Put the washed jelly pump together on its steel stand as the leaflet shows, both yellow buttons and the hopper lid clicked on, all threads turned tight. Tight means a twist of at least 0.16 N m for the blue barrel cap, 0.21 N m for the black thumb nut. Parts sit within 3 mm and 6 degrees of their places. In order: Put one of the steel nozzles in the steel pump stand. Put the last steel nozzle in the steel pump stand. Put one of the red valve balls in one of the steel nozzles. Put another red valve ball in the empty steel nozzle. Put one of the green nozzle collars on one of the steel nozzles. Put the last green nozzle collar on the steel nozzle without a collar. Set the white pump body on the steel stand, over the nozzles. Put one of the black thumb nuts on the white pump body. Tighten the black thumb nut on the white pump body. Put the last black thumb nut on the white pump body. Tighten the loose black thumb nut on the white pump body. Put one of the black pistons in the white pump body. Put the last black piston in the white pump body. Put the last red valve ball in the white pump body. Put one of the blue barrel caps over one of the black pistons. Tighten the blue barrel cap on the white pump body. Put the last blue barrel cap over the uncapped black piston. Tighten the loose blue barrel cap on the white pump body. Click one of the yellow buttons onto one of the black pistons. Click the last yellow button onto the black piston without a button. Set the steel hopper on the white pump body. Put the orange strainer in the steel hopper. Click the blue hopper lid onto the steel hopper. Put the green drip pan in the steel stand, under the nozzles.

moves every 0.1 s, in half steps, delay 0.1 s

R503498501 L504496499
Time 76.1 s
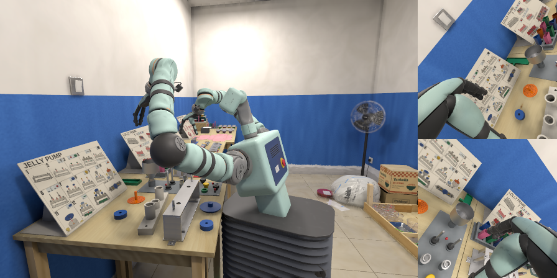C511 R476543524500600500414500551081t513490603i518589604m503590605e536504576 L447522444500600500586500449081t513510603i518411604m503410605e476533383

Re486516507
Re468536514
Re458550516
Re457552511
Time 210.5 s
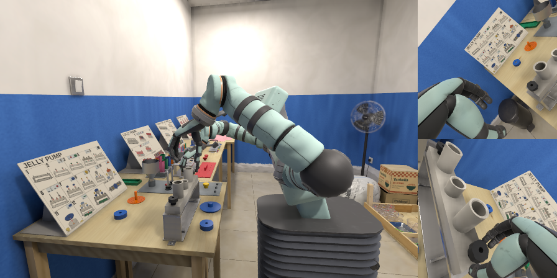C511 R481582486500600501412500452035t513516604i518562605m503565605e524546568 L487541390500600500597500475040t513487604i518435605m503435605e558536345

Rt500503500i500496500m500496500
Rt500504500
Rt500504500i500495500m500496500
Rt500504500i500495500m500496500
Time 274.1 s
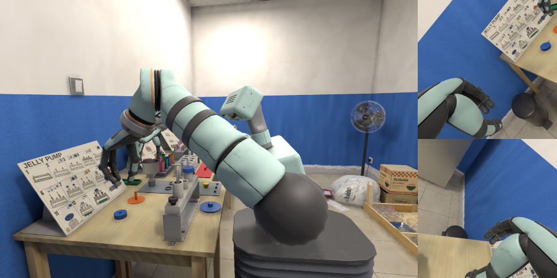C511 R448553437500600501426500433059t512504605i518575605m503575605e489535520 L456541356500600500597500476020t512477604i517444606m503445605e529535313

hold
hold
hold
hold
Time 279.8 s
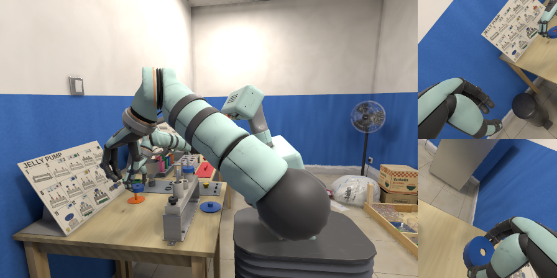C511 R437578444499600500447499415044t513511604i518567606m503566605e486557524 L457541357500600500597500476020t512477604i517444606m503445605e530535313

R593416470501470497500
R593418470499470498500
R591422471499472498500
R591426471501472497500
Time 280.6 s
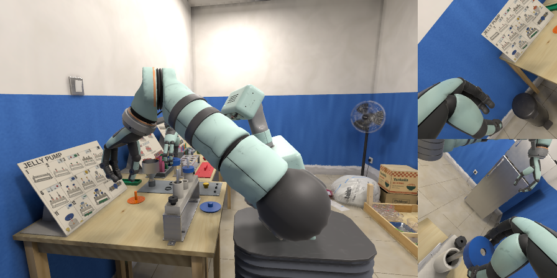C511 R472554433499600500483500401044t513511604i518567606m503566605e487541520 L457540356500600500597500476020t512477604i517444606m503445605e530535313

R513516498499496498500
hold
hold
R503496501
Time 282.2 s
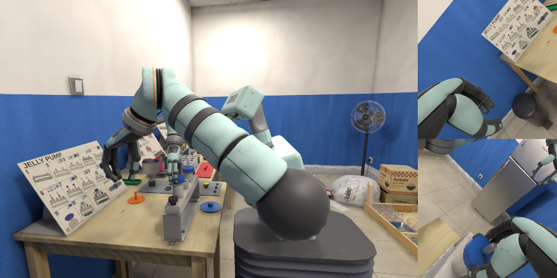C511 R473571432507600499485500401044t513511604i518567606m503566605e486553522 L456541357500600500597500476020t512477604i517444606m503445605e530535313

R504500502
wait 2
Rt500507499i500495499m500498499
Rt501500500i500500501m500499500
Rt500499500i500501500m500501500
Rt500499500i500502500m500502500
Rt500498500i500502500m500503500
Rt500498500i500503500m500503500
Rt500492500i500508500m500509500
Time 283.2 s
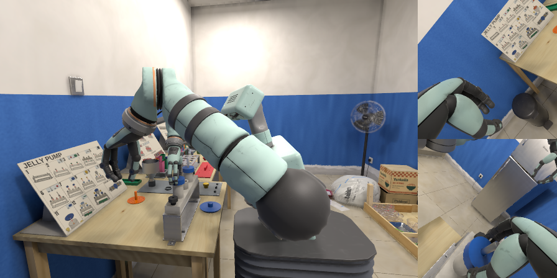C511 R473571432507600499485500401049t512508604i518570606m503569605e486554522 L457541357500600500597500476020t512477604i517444606m503445605e530535313

Rt500492500i500508499m501509500
hold
hold
R504498502501500504500i500501500
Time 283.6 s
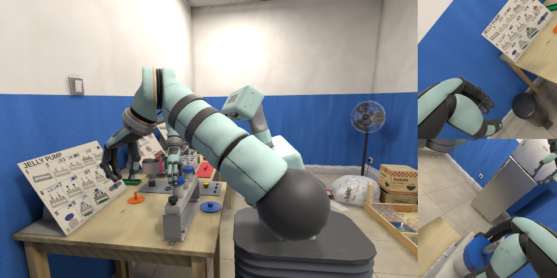C511 R473571432507600499485500401065t512500604i518578605m503578605e486554522 L457541357500600500597500476020t512477604i517444606m503445605e530535313

R504498502502500511500
R504496499502500513500
R504496495
R509498485
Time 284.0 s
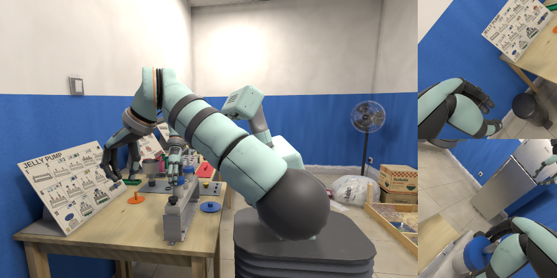C511 R473571432500600500485500401066t512499604i518579605m504578605e486553522 L457540357500600500597500476020t512477604i517444606m503445605e530535313

R518498469
R522498464
R523496466t501504501
R514496467t499508501
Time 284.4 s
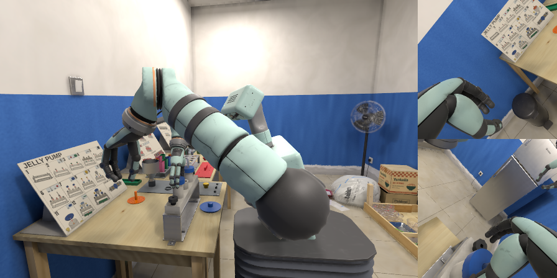C511 R476571426500600500485500401072t515494604i518579605m504578605e484551517 L457540357500600499597500476020t512477604i517444606m503445605e530535313

R503498465500500500500t498509501
R491498468t496510501
R481498474t494509501
R475498483t492506500
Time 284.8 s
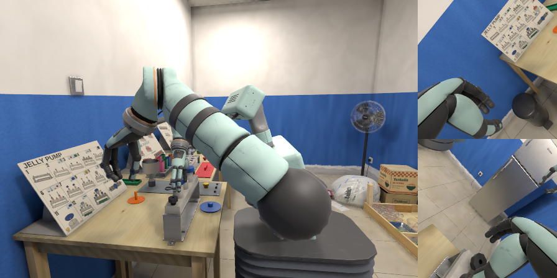C511 R477571418500600501485501401065t519501605i518579605m504578605e483550510 L457540356500600500597500476020t512477604i517444606m503445605e530535313

R468498492t490503500
R468498502t491499499
R470498512t494497499
R475498521t496495499
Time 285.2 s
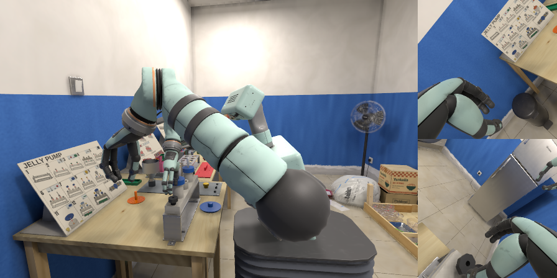C511 R470572417501600500485500401059t511507605i518579605m504578605e483551508 L456541356500600500597500476020t512477604i517444606m503445605e529535313

R483498528t498493499
R490498533t500492500
R501498535t501491500e504514524
R513498535t503492500
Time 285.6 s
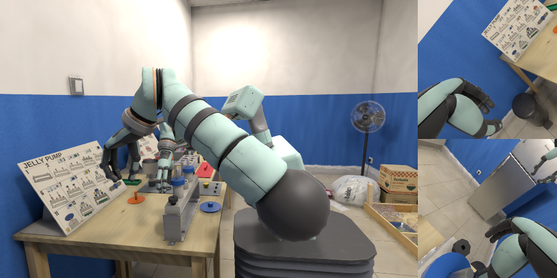C511 R466572422500600500485500401062t507504604i518579605m504578605e483553513 L456541356500600500597500476020t512477604i517444606m503445605e530535313

R522498531t505494499
R529496522t507495500
R534496511t508498500
R536498500t509500501
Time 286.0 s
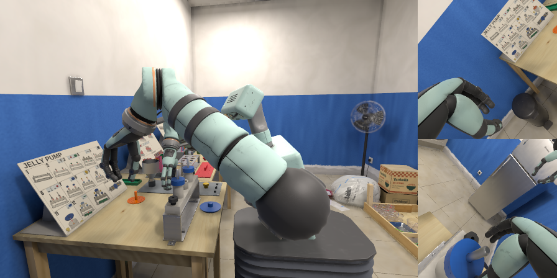C511 R470572428500600500485500401071t508495603i518579605m504578605e485554519 L456541357500600500597500476020t512477604i517444606m503445605e530535313

R535498491t508503501
R531496482t507506501
R524498475t505508501
R514498470t502508501
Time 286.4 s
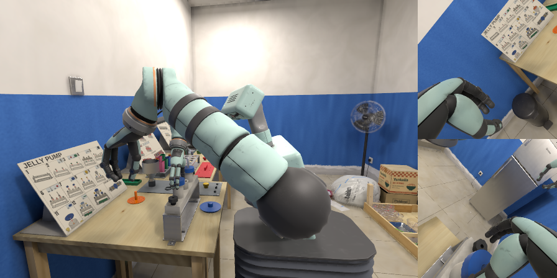C511 R477572426500600500485500401072t516494604i518579605m504578605e484552517 L457540357500600500597500476020t512477604i517444606m503445605e530535313

R504498466t499508501
R494498468t496507501
R482498473t495507501
R476498482t493505500
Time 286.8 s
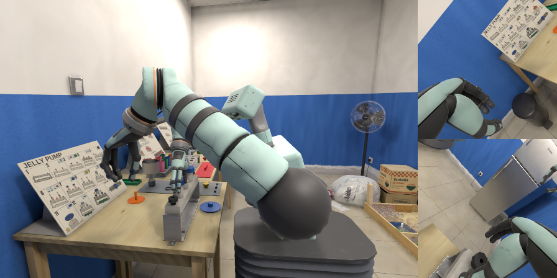C511 R477572419501600500485500401065t520500605i518579605m504578605e483551510 L457540356500600500597500476020t512477604i517444606m503445605e530535313

R470498491t491503500
R468500502t491500500
R467500512t492497499
R474498522t494495499
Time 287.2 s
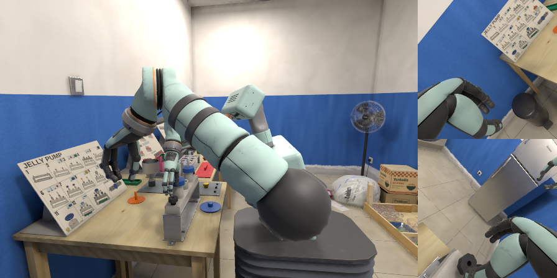C511 R470572417501600500485500401058t513507605i518579605m504578605e483552508 L456541356500600500597500476020t512477604i517444606m503445605e530535313

R481498529t495492499
R491496534t498491499
R501496535t500490499
R512498533t503491499
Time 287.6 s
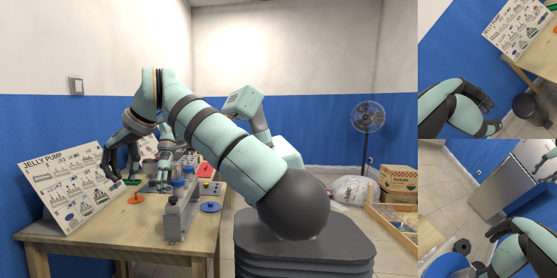C511 R466573422500600500485500401062t507504604i518579605m504578605e483554513 L456541357500600500597500476020t512477604i517444606m503445605e530535313

R521498529t504492500
R530496524t506494500
R535496513t507497500
R535498503t508500501
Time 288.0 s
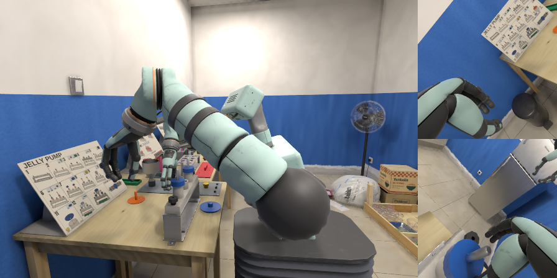C511 R470573428500600500485500401071t508495603i518579605m504578605e485553519 L456540357500600500597500476020t512477604i517444606m503445605e530535313

R535498491t508503501
R530498483t507505501e495502484
R524498475t505507501
R514498470t502508501
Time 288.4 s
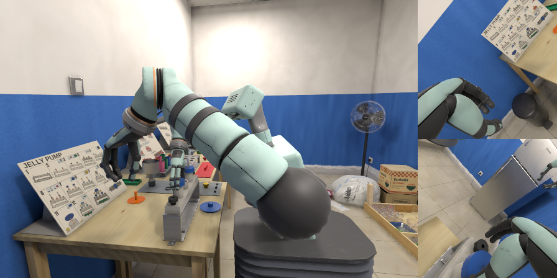C511 R477573426500600500485500401072t516494604i518579605m504578605e484553517 L457541357500600500597500476020t512477604i517444606m503445605e530535313

R503496467t499507501
R492498469t497507501
R484498475t495507501
R476498482t493506501
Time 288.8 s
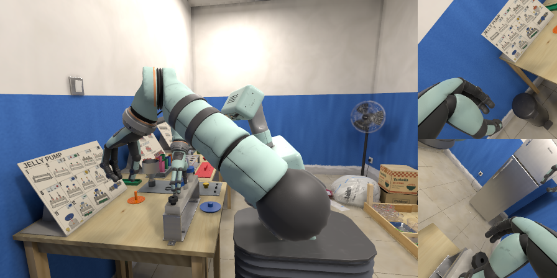C511 R477573419501600500485500401066t520500605i518579605m504578605e483552510 L457540356500600500597500476020t512477604i517444606m503445605e529535313

R469498489t492503500
R465498501t491500500
R468498514t492497499
R475498521t494495499
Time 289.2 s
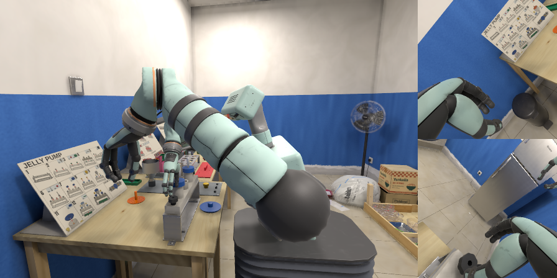C511 R470573416501600500485500401059t514507605i518579605m504578605e482553508 L456541356500600500597500476020t512477604i517444606m503445605e529535313

R483498528t495492499
R491498534t498491499
R501498538t500490499
R511498536t503491499
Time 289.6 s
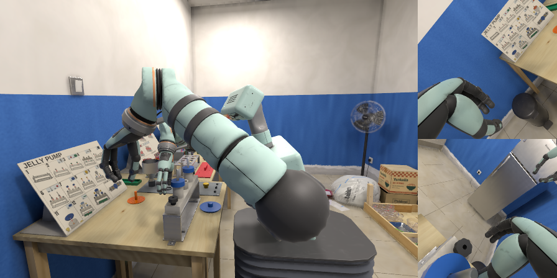C511 R466573422500600500485500401061t507504605i518579605m504578605e483554513 L456541356500600500597500476020t512477604i517444606m503445605e529535313

R521498529t504492499
R529496522t506494499
R535496513t508497500
R535496503t508500501
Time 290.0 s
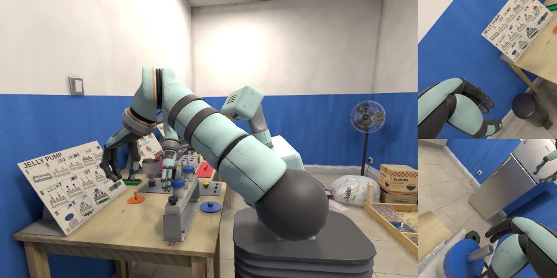C511 R470573428500600500485500401071t508495603i518579605m504578605e484554519 L456540357500600500597500476020t512477604i517444606m503445605e530535313

R535498491t508502501
R533498481t508504501
R525496472t507507501
R514496467t504508501
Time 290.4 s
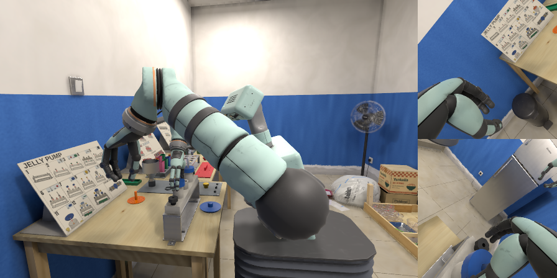C511 R477574426500600500485500401072t515494604i518579605m504578605e484553517 L457540357500600499597500476020t512477604i517444606m503445605e530535313

R504498466t500508501
R498498475t498506501
R498498489t496505501
Rt494504500
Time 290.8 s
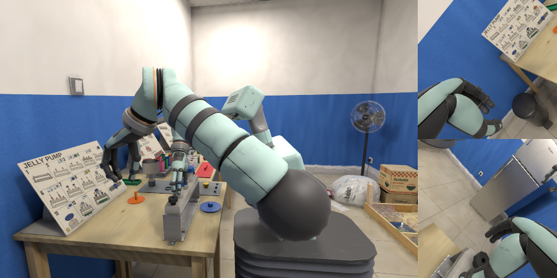C511 R477574419500600500485501401065t519501605i518579605m504578605e483552512 L457541356500600500597500476020t512477604i517444606m503445605e529535313

Rt494502500
Rt493501500
R500496493t493499500
R501496476t492498499
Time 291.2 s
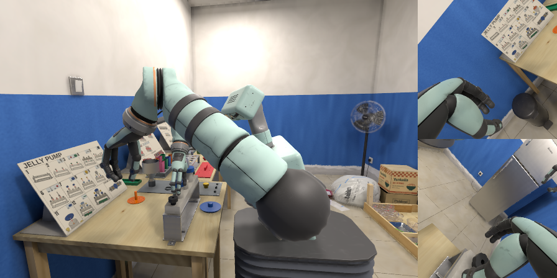C511 R477574419500600500485500401063t517503605i518579605m504578605e483552511 L457540357500600500597500476020t512477604i517444606m503445605e529535313

R510498489t492499499
R526498526t497498500e504510524
R523496557t502498500
R498496570
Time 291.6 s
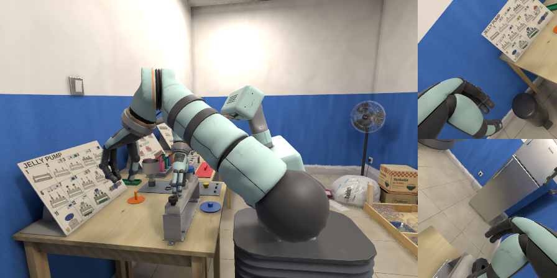C511 R480574420500600500485500401064t510502605i518579605m504578605e484552515 L456541356500600500597500476020t512477604i517444606m503445605e530535313

R481496558500490500500t502500500i500499500
R475498535502472499500t501508501i500494501m500497500
R479498519502460499500t501502500i500498500m500498500
R481498515500456500500t501506500i500496500m500498500
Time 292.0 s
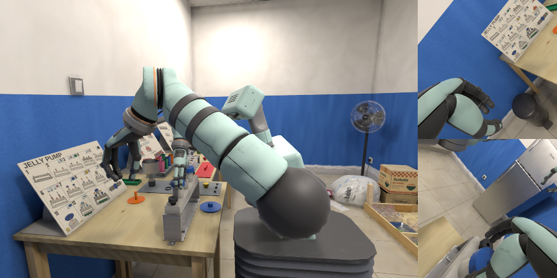C511 R476573431500600500499500400060t512504605i518576606m504577605e485557520 L457540357500600499597500476020t512477604i517444606m503445605e530535313

R486496512500466500500t500513500i500492500m500496500
Rt501524497i500484499m500491499
Rt502528494i500481497m500488498
Rt501526494m500491499
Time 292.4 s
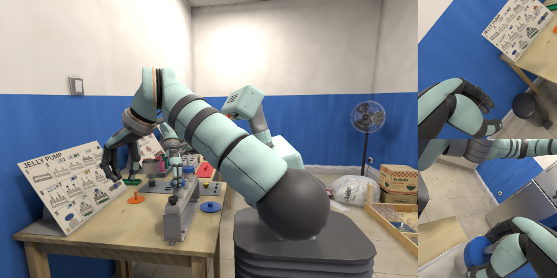C511 R473573433501600500518500402045t513512605i518568606m504570605e484558519 L456540357500600500597500476020t512477604i517444606m503445605e530535313

R503496501500514500500t502529492i499478496m500489499
R503496501501538502500
R503496501501554502500t503530492i499479496
R501496502500560500500e509478521
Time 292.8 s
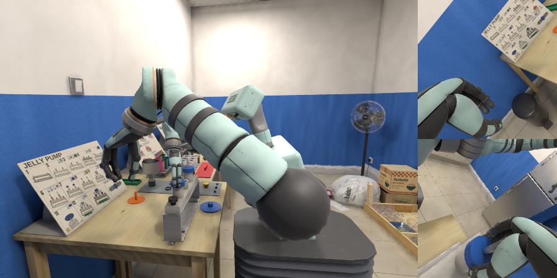C511 R473574432500600501500501400043t511512605i518567605m504567605e486555522 L457540356500600500597500476020t512477604i517444606m503445605e530535313

R501496502498562501500t507531492
R500496500498560501500
R500496500500548500500t510531491
R501496502500524500500
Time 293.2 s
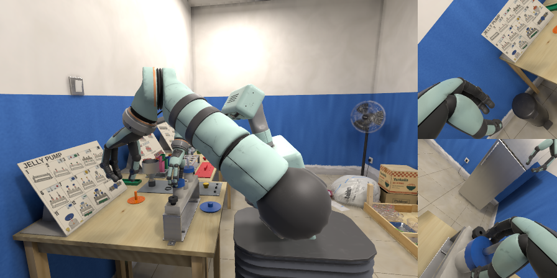C511 R474574432500600500458500409042t506512604i521566605m504567605e487548524 L457540357500600500597500476020t512477604i517444606m503445605e530535313

Rt516531492
hold
Rt519531491m499490497
hold
